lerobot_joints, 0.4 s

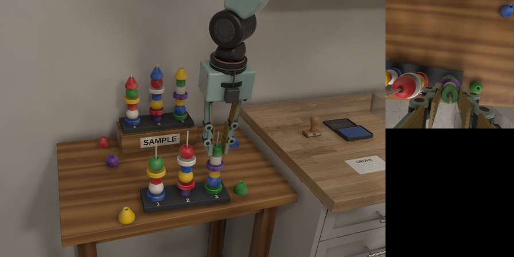R joints -31 39 116 -10 20 44, 649 351 174, 10 -1 -99, -7 -100 0, 32. Torso joints 253. Base. Camera -197 729 720, 83 -30 -47, -31 -95 5
{"j1.pos": -31.2, "j2.pos": 39.0, "j3.pos": 116.1, "j4.pos": -9.8, "j5.pos": 20.4, "j6.pos": 44.3, "grip.pos": 18, "t1.pos": 252.6, "forward.pos": 0.0, "left.pos": 0.0, "turn_left.pos": 0.0}

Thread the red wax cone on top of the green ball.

{"j1.pos": -31.0, "j2.pos": 39.2, "j3.pos": 115.5, "j4.pos": -9.6, "j5.pos": 20.7, "j6.pos": 43.9, "grip.pos": 24, "t1.pos": 252.6, "forward.pos": 0.0, "left.pos": 0.0, "turn_left.pos": 0.0}
